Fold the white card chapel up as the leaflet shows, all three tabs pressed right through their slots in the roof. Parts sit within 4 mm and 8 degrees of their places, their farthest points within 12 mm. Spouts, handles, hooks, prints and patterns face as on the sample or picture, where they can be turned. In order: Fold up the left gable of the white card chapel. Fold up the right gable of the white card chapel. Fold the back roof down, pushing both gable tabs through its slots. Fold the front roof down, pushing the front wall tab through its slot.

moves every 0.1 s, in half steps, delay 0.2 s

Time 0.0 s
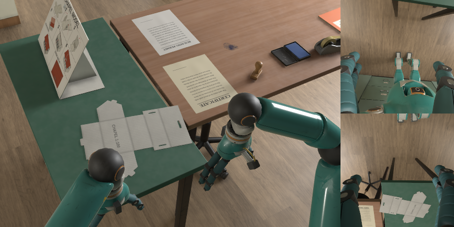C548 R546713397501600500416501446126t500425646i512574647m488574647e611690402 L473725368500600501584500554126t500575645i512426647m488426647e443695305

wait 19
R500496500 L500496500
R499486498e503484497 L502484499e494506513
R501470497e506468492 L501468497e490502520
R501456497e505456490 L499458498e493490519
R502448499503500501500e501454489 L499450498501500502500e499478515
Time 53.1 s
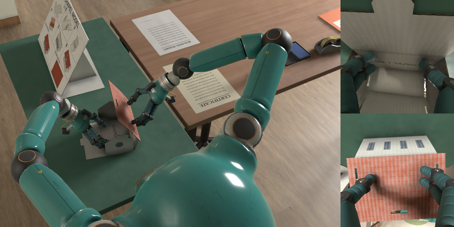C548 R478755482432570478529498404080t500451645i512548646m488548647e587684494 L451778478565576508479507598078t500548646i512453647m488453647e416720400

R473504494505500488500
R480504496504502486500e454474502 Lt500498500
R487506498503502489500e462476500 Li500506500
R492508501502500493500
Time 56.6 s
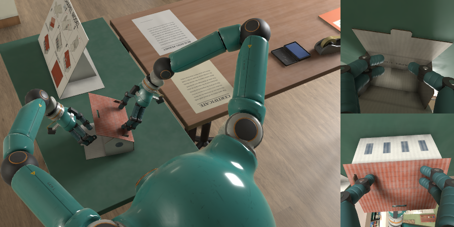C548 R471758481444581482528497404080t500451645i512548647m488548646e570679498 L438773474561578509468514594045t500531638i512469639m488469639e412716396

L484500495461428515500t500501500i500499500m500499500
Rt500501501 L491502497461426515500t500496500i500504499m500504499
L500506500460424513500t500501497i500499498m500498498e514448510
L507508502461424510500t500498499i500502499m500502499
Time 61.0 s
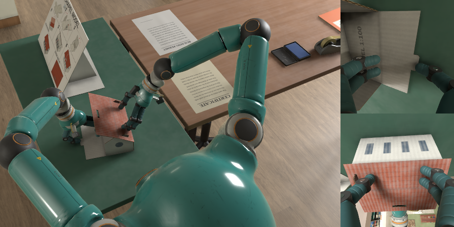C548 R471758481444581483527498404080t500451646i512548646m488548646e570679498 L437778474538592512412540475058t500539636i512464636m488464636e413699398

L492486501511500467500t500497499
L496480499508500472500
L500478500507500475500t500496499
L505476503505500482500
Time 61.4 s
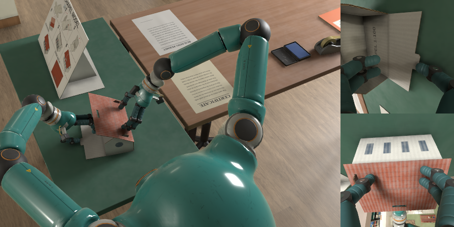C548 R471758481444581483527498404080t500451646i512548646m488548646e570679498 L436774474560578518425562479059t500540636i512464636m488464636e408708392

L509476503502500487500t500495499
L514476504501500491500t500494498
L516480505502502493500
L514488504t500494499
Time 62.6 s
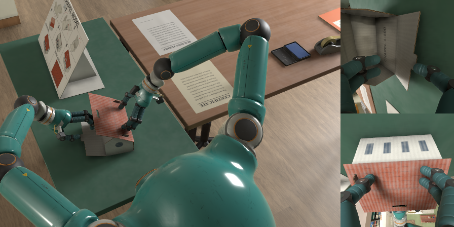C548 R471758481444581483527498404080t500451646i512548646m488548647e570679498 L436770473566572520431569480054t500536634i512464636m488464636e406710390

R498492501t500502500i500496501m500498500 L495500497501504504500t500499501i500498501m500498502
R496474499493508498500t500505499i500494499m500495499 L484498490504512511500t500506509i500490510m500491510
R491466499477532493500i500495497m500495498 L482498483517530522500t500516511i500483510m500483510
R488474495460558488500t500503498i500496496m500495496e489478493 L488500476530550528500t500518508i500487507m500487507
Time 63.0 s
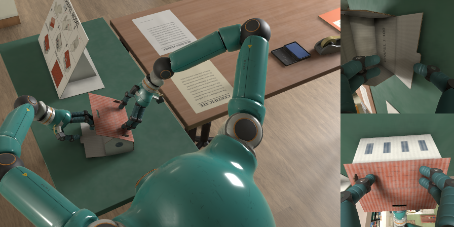C548 R471756481445581482525496403075t500453645i512545647m488546646e571678497 L434770473564574518427567484060t500537638i512461639m488461639e406709390

R488486495453572484500t500502498i500499499m500498499e480472492 L493506473536562533500i500490502m500490502
R486494496451578484500t500509499i500495500m500494500e484484497 L495508472536568533500m500495501
R487498498449580485500t500502498i500500499m500500499e483494499 L493510473530570535500t500503499i500497500
R486502496446578484500t500504500i500497499m500496499e482498502 L495512472524572536500
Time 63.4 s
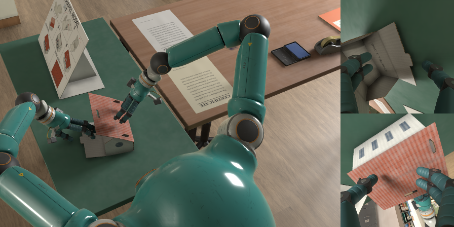C548 R468752480445582483483469406067t500457643i512541644m488541644e569674496 L432770468554583513417550525091t500555646i512446646m488446646e405706388

R486500496448578483500t500497499i500502499m500502499e481492500 L496514474517572539500t500501500
R488502495451576484500 L494514475511572541500
R489502497460562488500t500497499 L496516474505570542500e518464517
R491502499470544491500e490502503 L496516474505566541500e516466516
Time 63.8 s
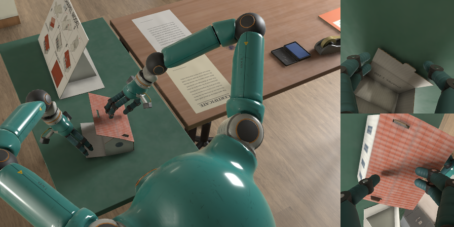C548 R466752479446583484434446448062t500460643i512539643m488539643e565673496 L430773462534594503434521572095t500557645i512445646m488444647e405701387

R496500499484524495500e499508504 L498512480502552531500e512476511
L498510486501536523500e508484506
L499506492500518513500
L499500498501506504500
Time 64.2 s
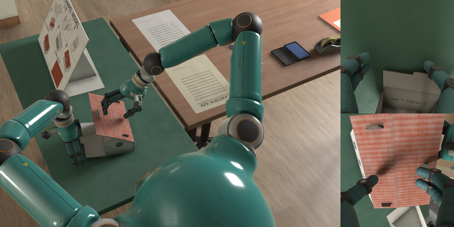C548 R464753479446583484420444479066t500458642i512541643m488541643e563673496 L429776457508600496468506594095t500557646i512445646m488444647e408695390

hold
hold
hold
hold
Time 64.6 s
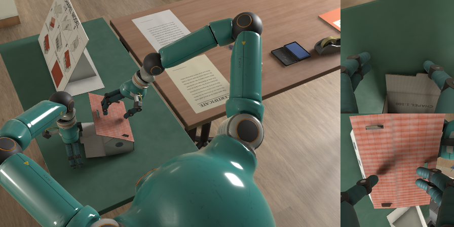C548 R464752479446583484420444478066t500458642i512541643m488541643e563673496 L429776456504600497473504596095t500557646i512445646m488444647e408694390

R501500497
hold
L502500499
hold
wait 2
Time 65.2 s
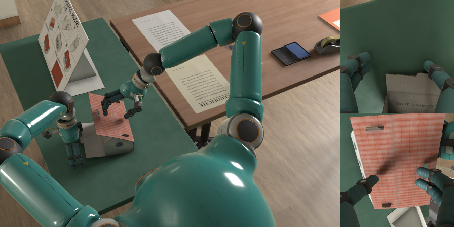C548 R464752479446583484420444478066t500458642i512541643m488541643e563672496 L429776456505600497473504596095t500557646i512445646m488444647e408694390

R503508501 L507510502499500503500
R505516503 L516518503498500507500
R503516503 L516514503
R501512502 L511504503
R500510500 L509500501
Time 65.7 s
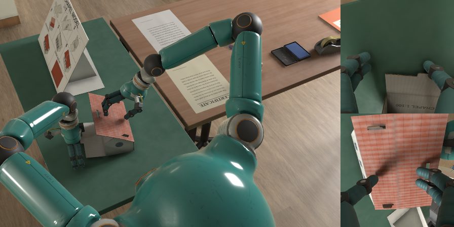C548 R465754479446583484420444478066t500458642i512541643m488541643e563673497 L431779457502600496473504596095t500557646i512445646m488444647e410694392

R500510500 L507500502
R500512500 L505500503
L504500501499500498500
R497510499 L503494501503500489500
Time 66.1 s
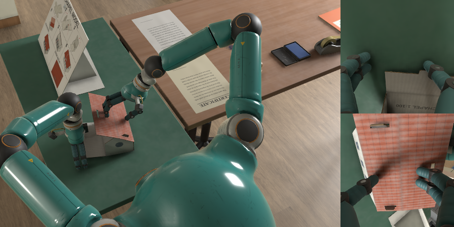C548 R465756479446583484420444478065t500459641i512541643m488541643e562674497 L432778457501600496472504596095t500557646i512445646m488444647e410694393

Rt500497501 L503488501507502477500
L503484501509502468500
Rt500496502 L505480503510502465500
L508478504511502463500
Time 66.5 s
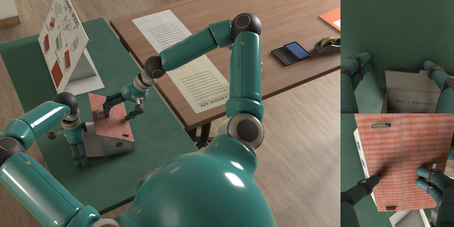C548 R465756479447583485420445478063t500460641i512541643m488541643e562674497 L433777457512599499472504596095t500557646i512445646m488444647e406696388

Rt500495502 L510476505511502463500
R495510497501500496500 L516476505511502463500
R493512498501500491500t500494502 L523476507511502463500
R491514497504500486500 L530484509511502463500
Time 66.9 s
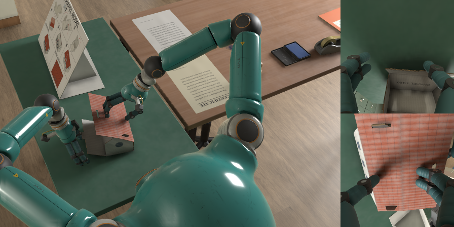C548 R465756479447583485419445478063t500460641i512541643m488541643e562674497 L435773458534594505473504596095t500557646i512445646m488444647e402701383

R489516497504500480500t500494501 L535496512509502463500
R488518495505500477500t500494501i500501500 L535506512506502473500
R488520495507500475500m500501500 L533512512503502484500
R491520497505500477500 L528516510
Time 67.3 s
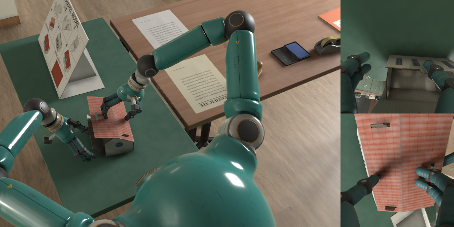C548 R464757479457589487414455476064t500459642i512540643m488540643e555671496 L441769459558581512475504597095t500557646i512445646m488444647e400709380

R492520496505500482500i500501500 L521518506501500497500
R495518497502500487500m500501500 L514512504
R496516499501500491500m500501500 L507508502
Rt500499500
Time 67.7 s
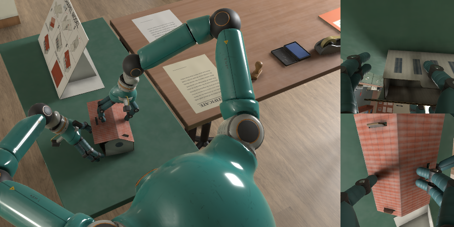C548 R463758479472596492408471475068t500456642i512541642m488541642e544668494 L447772461563576513475504597095t500557646i512445646m488444647e401713381

Rt500500501
Rt500501500
hold
R500512500t500502500
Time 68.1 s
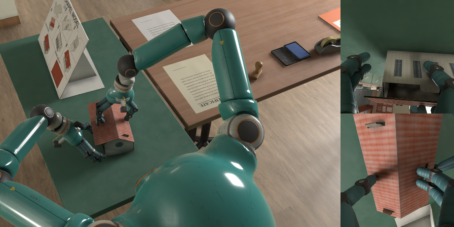C548 R462759479476597493407475474070t500455642i512541642m488542642e541668493 L448773461563576514475503597096t500557645i512445646m488444647e401714381

hold
R500512500499500498500t500503501 L501502502
R499512498501500496500t500503501i500499501m500499501
R497514499500500494500t500503501
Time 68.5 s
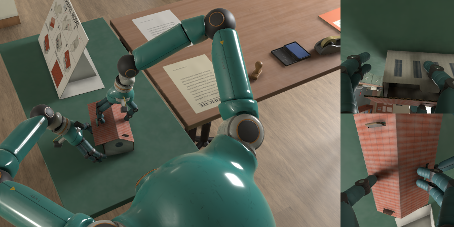C548 R462759479476597493407475474069t500455641i512542642m488542642e541668493 L448773461563576514475503597095t500557645i512445646m488444647e401714381

R495514497501500491500t500503501e477496493 L502502499
R495514497503500491500i500499500e470498491
R495516497503498489500t500504500m500499500e470502493 L500502500
R495516497503500489500i500499500e468502491 Lt500499500
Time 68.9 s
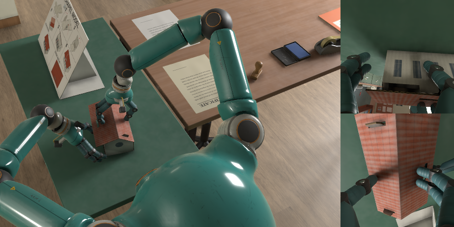C548 R462759479482598494405481474068t500456642i512541643m488541643e538668492 L448773462563576514475503597095t500557645i512445646m488444647e401714381

R495516497502500487500e467500489
R495516497502500487500t500505500
R495516497502500487500
R495514497501500491500
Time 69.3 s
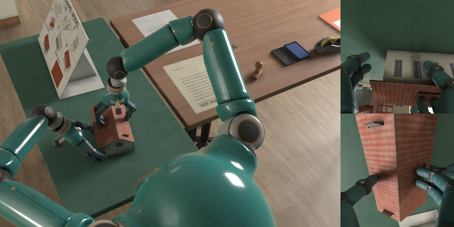C548 R462761478491600497404491473067t500456642i512541643m488541643e532667490 L448773462563576513475503597095t500557645i512445646m488444647e401714381

Lt500499500
R499512498500500500500t500506500
Rt500507500
hold
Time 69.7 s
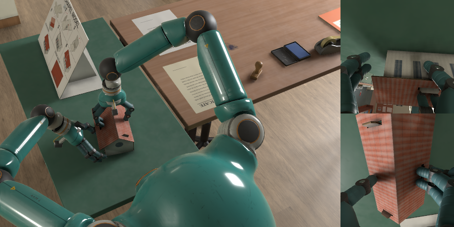C548 R462761478498600498404498473068t500456642i512541643m488541643e527667488 L448773461563576513475503597096t500557645i512445646m488444647e401714381

R497514499499500498500t500507500
R497518499500500494500t500508500
R497520497501500491500
R497524497503500489500
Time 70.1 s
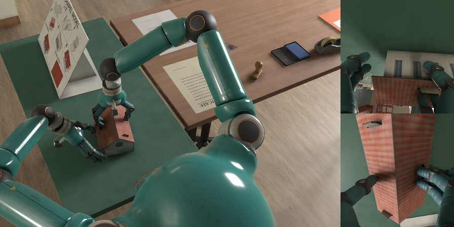C548 R462761478499600499404499473068t500456642i512541643m488541643e526667488 L448773461563576513475503597096t500557645i512445646m488444647e401714381

R497526499t500509500
R499532498t500510500 Lt500498501
R502534499t500511499
Rt500512499
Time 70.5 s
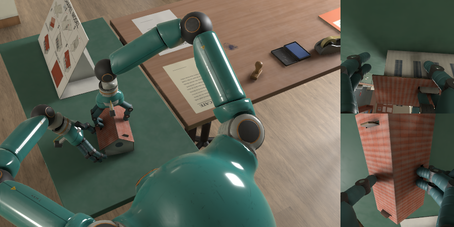C548 R461761478503600501404503473069t500455642i512541642m488541642e524668487 L448773461563576513475503597096t500557645i512445646m488444647e401714381

R502526499499500496500t500513499
R502512499497500503500i500500502 Lt500498500
R502498499497500505500t500513499 L501500502
R500484500497500505500t500513499m500499501
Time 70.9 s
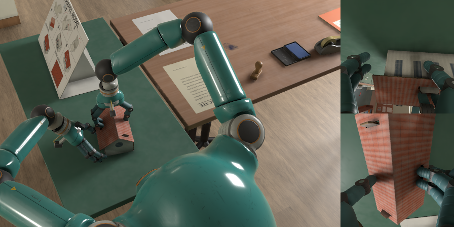C548 R461762478502600500404502473069t500455642i512541642m488541642e524668487 L448773461563576514475503597095t500557646i512445646m488444647e401714381

R497480499m500498501
R497488497499500503500i500499500m500499500 L503498501
Rt500505499i500500499
Rt500502499m500500499
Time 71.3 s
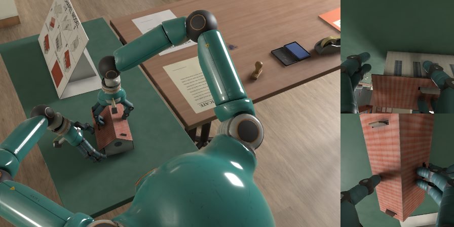C548 R462759479499600499404499473061t500463641i512541643m488541643e528667488 L448773461563576513475504597094t500556646i512445646m488444647e401714381

Rt500501500
R503502501499500504500t500499500 Lt500501500
R507506502497500509500t500499500
R511508503497500511500t500498500e528496508
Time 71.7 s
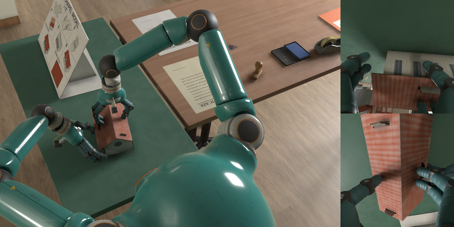C548 R462758478499600498404498473059t500464641i512541643m488540643e528667488 L448773462563576513475504597094t500556646i512445646m488444647e401714381

R512508505497500511500t500497500
R507504502499500509500t500497500
Rt500496500
hold
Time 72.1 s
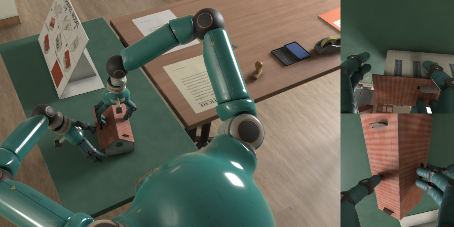C548 R463759479491600497404490473062t500462641i512541643m488541642e534666490 L449773462563576513476503597095t500556646i512445646m488444647e401714382

hold
R502500499t500494504i500505504m500505504 L481500493t500505500i500495500m500495500
R503496501t500489504i500513504m500511504 L461496489499500503500t500514500i500487500m500487500
R501480502t500480503i500520503m500516503 L442474483499500515500t500518500i500483500m500483500
